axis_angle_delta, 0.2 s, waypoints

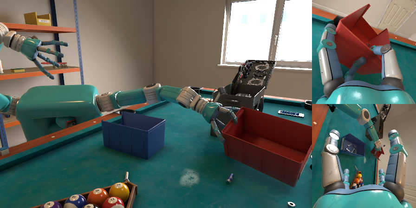R 448 116 375, -19 87 -45, 88 36 31, 126, tips 0 -73 123, 72 0 123, 0 72 123, -72 0 123. L 696 753 156, 69 65 -33, 53 -13 84, 2, tips 0 11 111, 78 0 120, 0 -4 102, -85 0 116. Camera 1338 349 433, -95 17 -27, 17 99 0

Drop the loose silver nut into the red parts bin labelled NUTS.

right position: 0.0 -0.1 -0.1; rotation: 0.81 -0.57 0.13 0.2
left position: 0.1 -0.1 0.2; rotation: 0.64 -0.77 -0.04 0.7; gripper: 0.0; thumb: 0.0 -0.5 -0.6; index: -0.3 0.0 0.1; middle: 0.0 0.0 0.3; ring: 0.7 0.0 0.4
